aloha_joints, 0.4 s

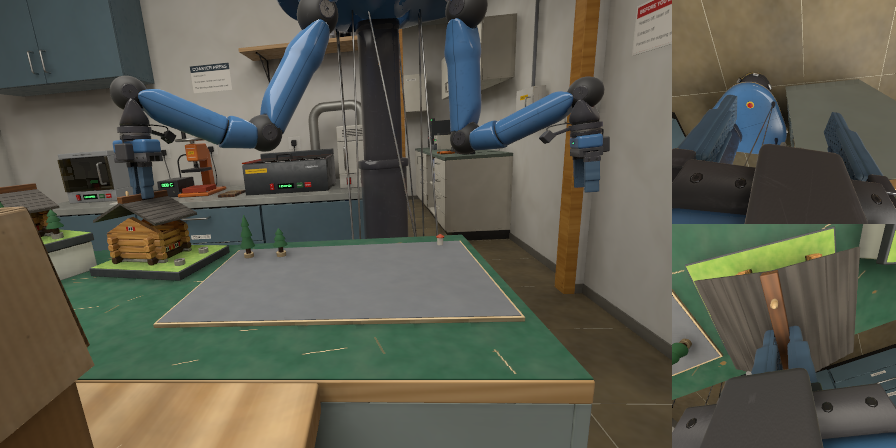R joints 66 27 89 0 -112 -41, 291 -680 178, 3 -4 -100, -42 -91 3, 13. L joints 35 -5 118 0 -108 27, 352 405 110, 7 5 -100, 88 -47 4, 94. Torso joints 843. Base. Camera 1175 -316 271, -97 9 -23, 11 99 -7
[0.611, -0.086, 2.059, 0.001, -1.888, 0.472, 1.00, 1.147, 0.463, 1.552, 0.009, -1.962, -0.714, 0.14, 0.843, 0.000, 0.000, 0.000]

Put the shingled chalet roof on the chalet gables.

[0.611, -0.086, 2.059, 0.000, -1.888, 0.473, 1.00, 1.155, 0.498, 1.439, -0.001, -1.935, -0.749, 0.00, 0.843, 0.000, 0.000, 0.000]
